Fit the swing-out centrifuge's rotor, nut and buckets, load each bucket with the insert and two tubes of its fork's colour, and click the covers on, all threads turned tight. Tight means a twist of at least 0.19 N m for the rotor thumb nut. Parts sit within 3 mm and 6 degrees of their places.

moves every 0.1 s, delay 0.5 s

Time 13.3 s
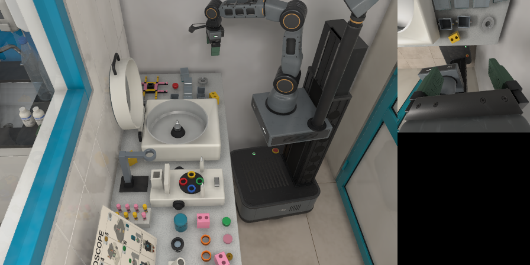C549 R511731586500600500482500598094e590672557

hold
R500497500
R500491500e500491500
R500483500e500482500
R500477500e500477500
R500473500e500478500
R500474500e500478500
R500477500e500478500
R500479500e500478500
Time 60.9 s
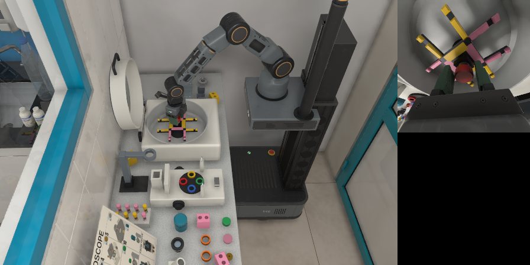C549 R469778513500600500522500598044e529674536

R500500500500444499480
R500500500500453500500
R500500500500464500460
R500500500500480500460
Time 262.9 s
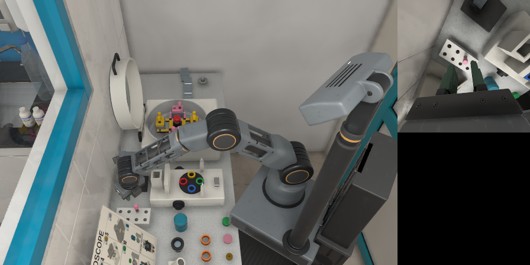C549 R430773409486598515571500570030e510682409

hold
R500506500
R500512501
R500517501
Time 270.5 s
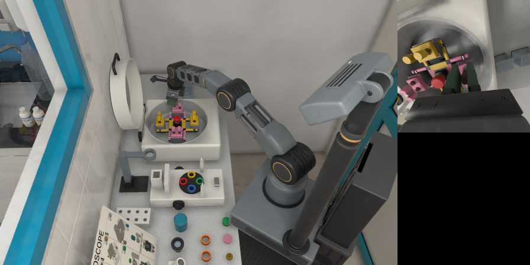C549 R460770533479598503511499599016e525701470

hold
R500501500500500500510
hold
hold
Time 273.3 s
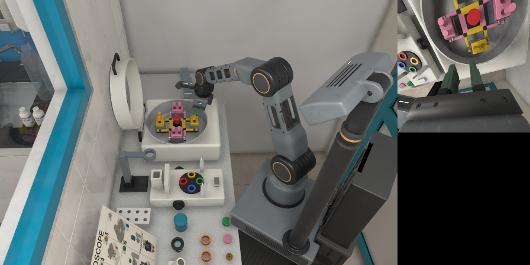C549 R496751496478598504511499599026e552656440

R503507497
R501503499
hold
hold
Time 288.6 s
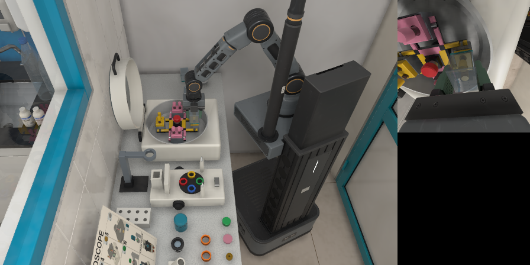C549 R489772514500600500600500503044e548663522

R500502500
R500505500
R500508500
R500510500
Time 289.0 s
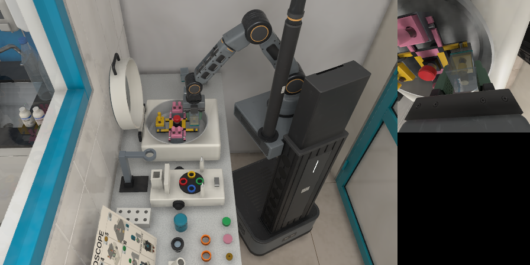C549 R489774514500600500600500503044e548664522

R500513500
R500515500
R500515500
hold
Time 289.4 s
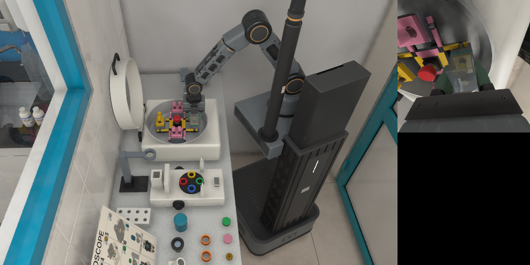C549 R489774514500600500600500503044e547664522

hold
R500509500
R500503500
R500498500
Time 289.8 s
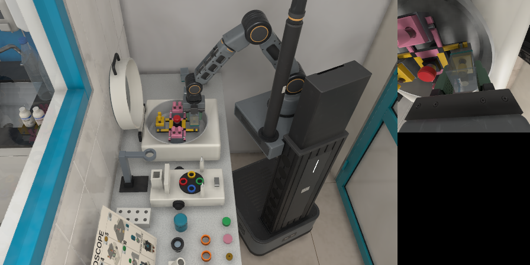C549 R489775514500600500600500503044e547664522

R501495500
R501495500
hold
hold
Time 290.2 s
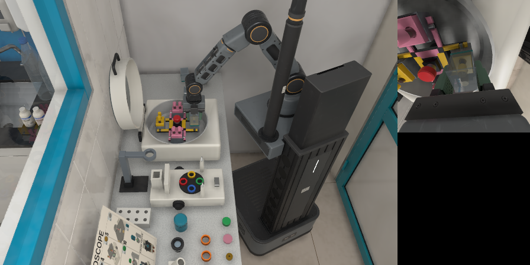C549 R489774514500600500600500503044e547664522

hold
hold
R499501500500499501500
R499502500
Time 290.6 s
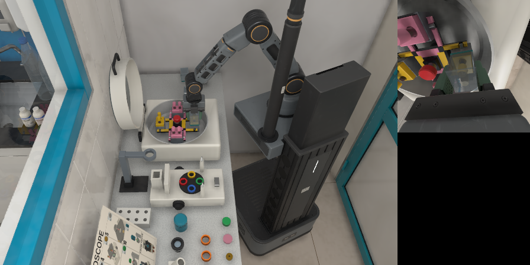C549 R489773514499600500600501503044e548663522

hold
R500500500
hold
hold
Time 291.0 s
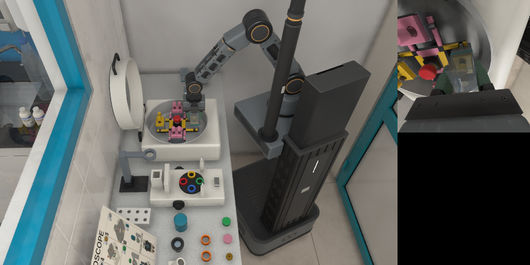C549 R489773514500600500600500504044e548663522

R500500500500500500513
hold
hold
hold
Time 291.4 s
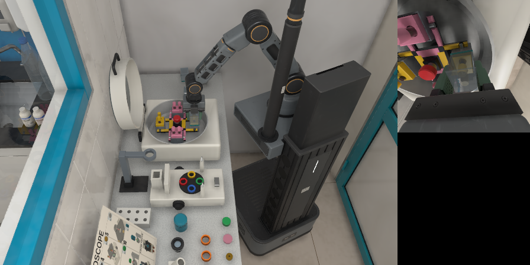C549 R489774514499600500600501504044e548664522

hold
hold
hold
hold
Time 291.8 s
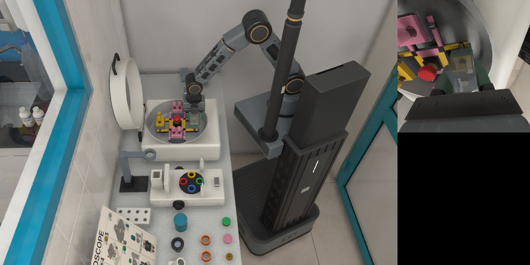C549 R489774514499600500600501504044e548664522

R500491501
R500481501
R499470502
R498464507499500500508
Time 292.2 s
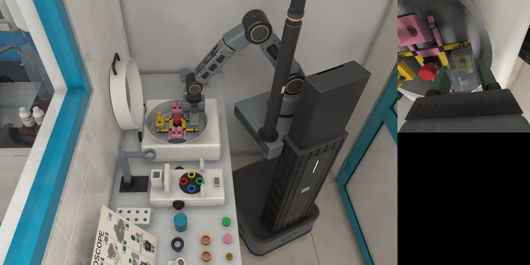C549 R488774514499600500600501504057e548664522

R495467524497499500500
R492476541495499499500
R489492551494499499500
R488505554494499499500
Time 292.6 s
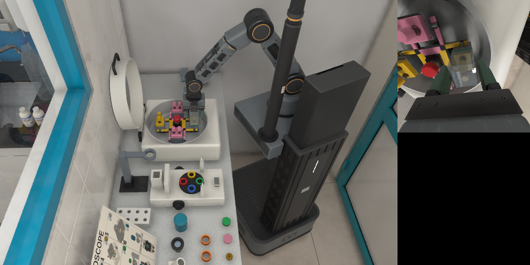C549 R489768514499600500600501504057e552661523

R488514554494498499500
R488518554494498499500
R489524551494499499500
R490530546495499499500
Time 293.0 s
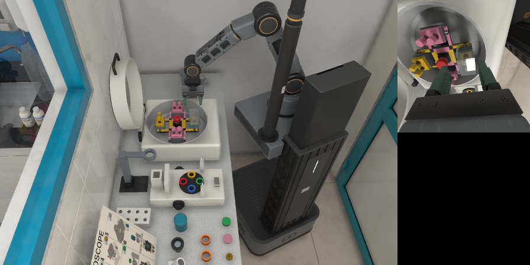C549 R486756526499600495600501505061e555659530

R493537536496499500500
R495542525497500500500
R497540514
R498533507
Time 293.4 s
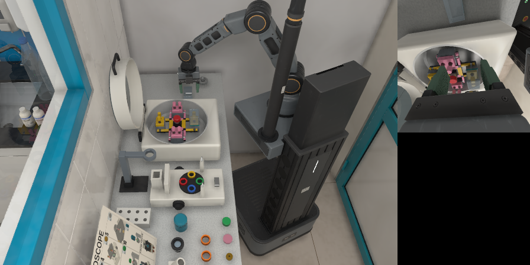C549 R481762550501599485600500508065e547666541

R500524502
R500516501
R500508500
hold
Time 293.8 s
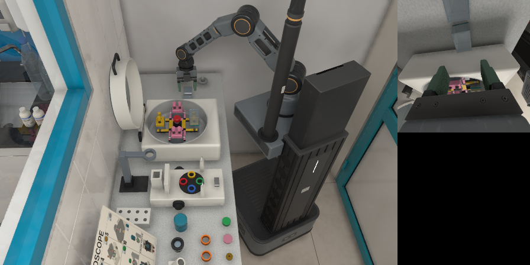C549 R479778564502598479600500508065e538677551

hold
hold
R502504499
R503509498
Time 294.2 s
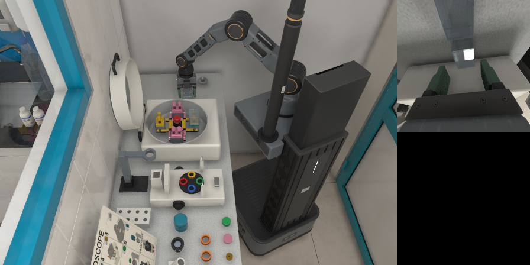C549 R479788565502598479600500508065e535681552

R503513497
R502515498
R501516499
R500515500500499500468
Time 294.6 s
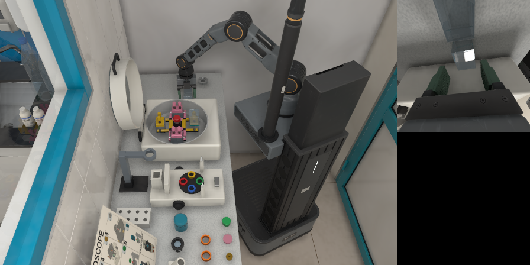C549 R479788565501598479600500508065e535681552

R500513500
R500511500
hold
hold
